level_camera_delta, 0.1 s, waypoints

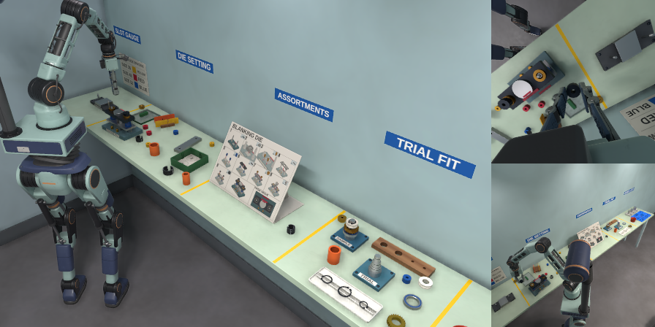R -703 908 2188, 0 100 2, -44 -1 90, 31. Base. Camera 1089, 0 53 85, 100 0 0

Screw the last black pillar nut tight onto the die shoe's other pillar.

R494499427499436500469 B500499500
